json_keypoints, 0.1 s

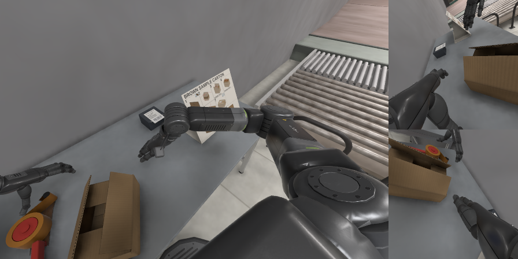R 394 -119 197, -15 -14 -98, 72 66 -21, 30, tips 56 104 74, 27 144 97, 4 153 102, -18 145 97, -39 123 85. L 514 268 151, -12 -8 -99, -50 86 -1, 96, tips 15 36 106, 21 -130 107, 4 -131 108, -13 -131 104, -30 -123 86. Base. Head -32 46. Camera 63 -43 701, 58 -37 -72, -53 -85 0
{"right": {"points": [412.9, -102.1, 314.2, 376.3, -135.6, 202.2, 412.3, -102.7, 191.7], "thumb": [55.5, 103.7, 74.1], "index": [26.7, 143.7, 96.8], "middle": [4.1, 153.5, 101.9], "ring": [-17.7, 144.8, 97.3], "little": [-39.5, 123.2, 84.9]}, "left": {"points": [528.7, 277.6, 269.7, 485.2, 318.2, 150.5, 543.5, 217.9, 151.5], "thumb": [14.6, 36.2, 106.2], "index": [21.1, -129.7, 107.3], "middle": [4.3, -130.6, 108.3], "ring": [-12.6, -130.9, 104.4], "little": [-30.0, -123.3, 85.6]}, "base": [0.0, 0.0, 0.000], "head": [-0.560, 0.803]}

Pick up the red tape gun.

{"right": {"points": [412.5, -101.4, 314.5, 376.2, -134.8, 202.3, 411.8, -102.2, 192.0], "thumb": [55.2, 103.9, 74.9], "index": [26.6, 143.7, 96.8], "middle": [4.1, 153.6, 101.8], "ring": [-17.7, 144.7, 97.3]}, "left": {"points": [514.2, 321.0, 262.1, 479.0, 367.0, 142.1, 530.2, 263.0, 143.2], "thumb": [14.2, 36.7, 106.9], "middle": [4.3, -130.2, 108.7], "ring": [-12.1, -130.8, 104.3], "little": [-30.7, -125.0, 83.2]}, "base": [0.1, 0.0, 0.000], "head": [-0.558, 0.803]}
